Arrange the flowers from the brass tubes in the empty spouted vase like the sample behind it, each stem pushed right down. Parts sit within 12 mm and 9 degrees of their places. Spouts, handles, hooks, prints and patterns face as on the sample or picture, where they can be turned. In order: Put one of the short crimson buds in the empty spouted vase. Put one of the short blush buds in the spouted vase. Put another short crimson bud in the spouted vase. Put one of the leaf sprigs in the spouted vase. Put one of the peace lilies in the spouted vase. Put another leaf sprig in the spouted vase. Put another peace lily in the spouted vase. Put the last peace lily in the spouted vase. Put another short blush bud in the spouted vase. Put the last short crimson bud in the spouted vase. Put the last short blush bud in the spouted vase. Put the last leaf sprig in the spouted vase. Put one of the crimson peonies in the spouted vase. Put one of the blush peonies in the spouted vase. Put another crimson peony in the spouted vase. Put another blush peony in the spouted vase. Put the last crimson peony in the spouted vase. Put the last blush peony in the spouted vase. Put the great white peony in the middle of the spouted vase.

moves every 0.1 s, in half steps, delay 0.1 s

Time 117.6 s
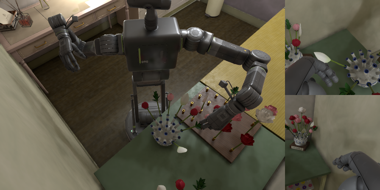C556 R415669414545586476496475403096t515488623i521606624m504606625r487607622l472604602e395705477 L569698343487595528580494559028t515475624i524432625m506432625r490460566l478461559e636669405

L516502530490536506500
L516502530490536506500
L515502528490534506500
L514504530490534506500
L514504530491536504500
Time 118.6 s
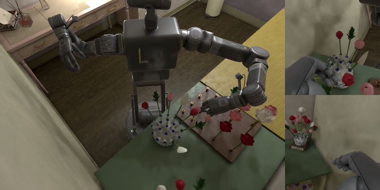C556 R415669414545586476496475403096t515488623i521606624m504606625r487607622l472604602e395705477 L577700359492598517600508500028t515475624i524432625m506432625r490460566l478461559e640672414

L512508530492536503500e503496508
L512508530490536502500e503498508
L511510532491536500500
L511508532491536500500
L509506531493536501500
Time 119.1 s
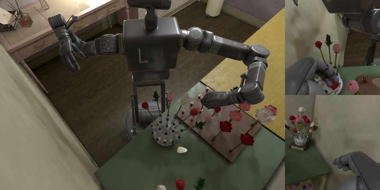C556 R415669414545586476496475403096t515488623i521606624m504606625r487607622l472604602e395705477 L580702367495599511595508471028t515475624i524432625m506432625r490460566l478461559e640671416

L510508530493536501500
L509510531492536498500
L511512537492536498500
L512514539492534498500
L513518549494534499500
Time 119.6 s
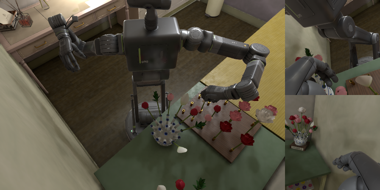C556 R415669414545586476496475403096t515488623i521606624m504606625r487607622l472604602e395705477 L582705376498600504581505442028t515475624i524432625m506432625r490460566l478461559e641671418

L514522556495532497500
L513526555496524498500
L511524546496514498500
L507516526
hold
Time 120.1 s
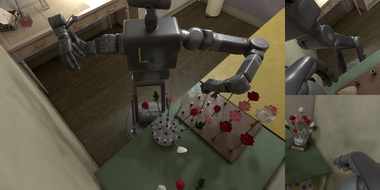C556 R415669414545586476496475403096t515488623i521606624m504606625r487607622l472604602e395705477 L586711389500600500567500426028t515475624i524432625m506432625r490460566l478461559e644669427

L499500497
hold
L499498497
hold
L501502498t500498500i500503500m501502500
L501520498t500496500i500505500m501504500
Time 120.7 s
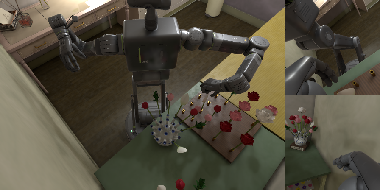C556 R415669414545586476496475403096t515488623i521606624m504606625r487607622l472604602e395705477 L586711389500600500567500426028t515475624i524432625m506432625r490460566l478461559e644669429

L501538498500502500500t500496500i500505500
L501548498t500496500i500506500m500504500
L501546498t500496500i500506500m500504500
L501538498i500506499m500504500
L499526497t500496500i500506499m500504500
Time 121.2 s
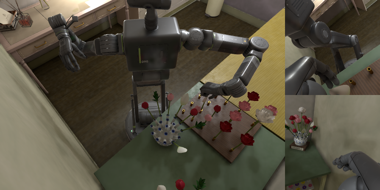C556 R415669414545586476496475403096t515488623i521606624m504606625r487607622l472604602e395705477 L586720389500600500566500425015t515469624i524440626m507438625r490460566l478461559e644670429

Lt500496500i500505500m500504500
Lt500496500m500504500
L501500498501500498500t500499500i499500500m499500500
Lt500495498i499501499m499501499r500500499
Lt501491497i499503498m500503498r500500497l501499497
